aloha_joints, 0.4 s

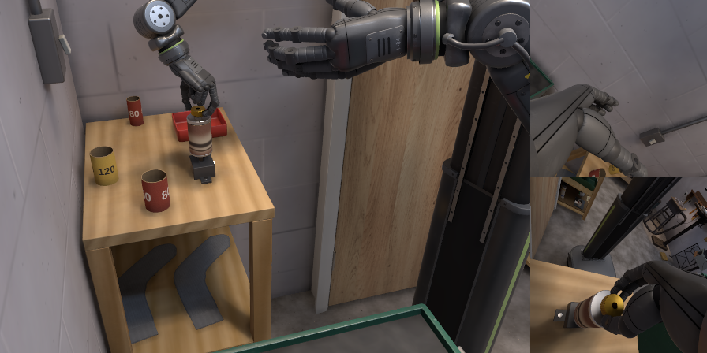R joints 81 65 -112 80 118 -76 -128, 414 -394 1022, 9 -10 -99, -68 72 -13, 28, tips 13 18 104, 21 59 105, 5 59 105, -9 36 47, -18 35 43. L joints 18 26 -13 135 48 -57 102, 478 56 1325, 17 -99 2, -95 -16 28, 81, tips 13 10 103, 18 -89 104, 3 -89 105, -11 -90 102, -24 -88 86. Torso joints 931. Base. Camera 811 509 1474, -45 -71 -54, -85 53 0
[0.308, 0.458, -0.218, 2.351, 0.839, -0.998, 1.787, 1.00, 0.013, 0.010, 0.103, 0.018, -0.089, 0.104, 0.003, -0.089, 0.105, -0.011, -0.090, 0.102, -0.024, -0.088, 0.086, 1.416, 1.136, -1.952, 1.403, 2.054, -1.327, -2.227, 0.35, 0.013, 0.018, 0.104, 0.021, 0.059, 0.105, 0.005, 0.059, 0.105, -0.009, 0.036, 0.047, -0.018, 0.035, 0.043, 0.931, 0.000, 0.000, 0.000]

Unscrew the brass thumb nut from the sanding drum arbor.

[0.302, 0.458, -0.219, 2.352, 0.837, -0.994, 1.785, 1.00, 0.013, 0.010, 0.103, 0.018, -0.089, 0.104, 0.003, -0.089, 0.105, -0.011, -0.090, 0.102, -0.024, -0.088, 0.086, 1.390, 1.325, -1.943, 1.563, 2.125, -0.907, -1.518, 0.50, 0.013, 0.013, 0.104, 0.020, 0.066, 0.105, 0.005, 0.066, 0.105, -0.009, 0.034, 0.049, -0.018, 0.034, 0.043, 0.933, 0.000, 0.000, 0.000]
